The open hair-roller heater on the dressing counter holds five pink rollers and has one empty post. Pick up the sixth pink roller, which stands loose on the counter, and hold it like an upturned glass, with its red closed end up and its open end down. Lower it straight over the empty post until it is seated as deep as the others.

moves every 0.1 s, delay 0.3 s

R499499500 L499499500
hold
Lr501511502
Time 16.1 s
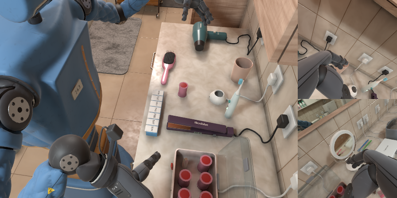C551 R507633297568558545538524411096t517487622i529606624m506607625r482607621e413643259 L548637463514546412407476472096t517513622i529394624m506393625r482393621e462664516

Lr504542495
Lr505564468
Lr504554450
Lr501527455
hold
Lr500501492
Lr500499494
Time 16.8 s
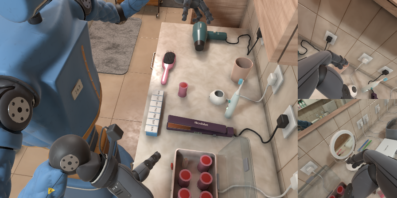C551 R507633297568558545538524411096t517487622i529606624m506607625r482607621e413643259 L548637463514546412407476472096t517513622i529394624m506393625r487455594e462664516

L498500498502502498500t500494502i499506501m500506500r500499496
L497503494505505497500t500489502i499511501m500512500
L496506490508507495500t500488502i499511501m500512500
L496507486511509493500t500489500i499512500m500512500
L495509485512511492500t500490500i500505500m500510500
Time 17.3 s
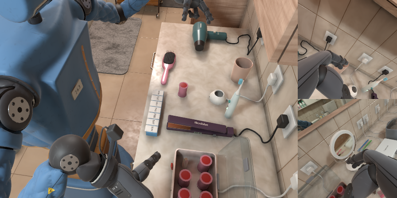C551 R507633297568558545538524411096t517487622i529606624m506607625r482607621e413643259 L548638463514547413406478473096t517512622i529395624m506394625r487460567e462664516

L495510485512511492500i500504500m500505500
L495510485512511492500i500504500m500504500
L495509485512511492500t500496500i500503500r500500499
L495510485512511492500t500484499i499508500m500508499r500500497
L495510485512511492500t500500499i500501500m500501500r500500499
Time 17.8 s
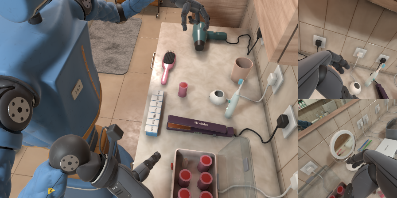C551 R507633297568558545538524411096t517487622i529606624m506607625r482607621e413643259 L546643456506562422401494488068t517495624i528410625m506412625r487460567e463663516

L495510486512511492500t500489499i499507500m500506499r500500499
L495511486512511492500t500508500i500498500m500497501r500500502
L495511486512511492500i500498500m500498500
L495512486512511492500
L495512486512511492500
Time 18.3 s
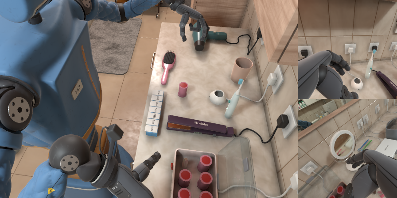C551 R507633297568558545538524411096t517487622i529606624m506607625r482607621e413643259 L543650448502578437401510510055t517487623i527416625m506416624r487460565e465662516

L495512486512511492500
L495512486512511492500
L495512487512511492500
L495513487512511492500
L495514487512511492500
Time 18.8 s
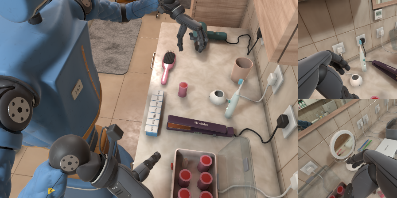C551 R507633297568558545538524411096t517487622i529606624m506607625r482607621e413643259 L541658441503590457408520534062t517492624i527414625m506414624r487460567e468662514

L495514488512511492500
L495514488512510492500
L495514489512511492500
L495515489512511492500
L495516490512511492500
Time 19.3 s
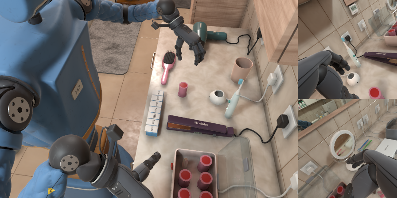C551 R507633297568558545538524411096t517487622i529606624m506607625r482607621e413643259 L539666434511597478421522557062t517493624i527414625m506414624r487460567e471662512

L495516490512511492500
L495515491511510492500
L496514492510510493500
L496514494508508495500
L497513495506505496500
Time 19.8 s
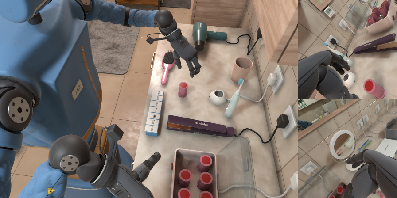C551 R507633297568558545538524411096t517487622i529606624m506607625r482607621e413643259 L537676429524597497439518577062t517493624i527414625m506414624r487460567e473663509

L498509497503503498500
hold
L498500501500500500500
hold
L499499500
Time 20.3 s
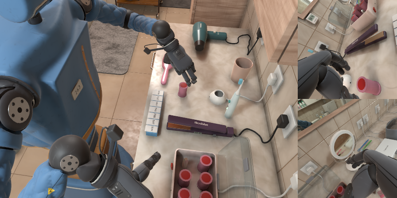C551 R507633297568558545538524411096t517487622i529606624m506607625r482607621e413643259 L536683426533594506450512586062t517493624i527414625m506414624r487460567e474665507

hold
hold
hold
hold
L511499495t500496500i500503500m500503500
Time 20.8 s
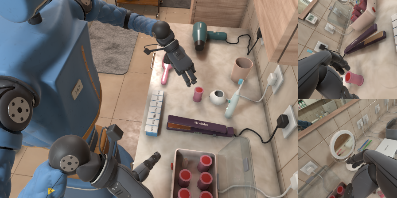C551 R507633297568558545538524411096t517487622i529606624m506607625r482607621e413643259 L536683426533594506451511586062t517493624i527414625m506414624r487460567e473665507

L524500488t500495500i500504500m500505500
R499499500 L532501483i500504500
L534501483t500491500i500504500m500504500r500500499
L526506487t500499500i500501500m500501500r500500499
L515511492t500492499i500504499m500504499
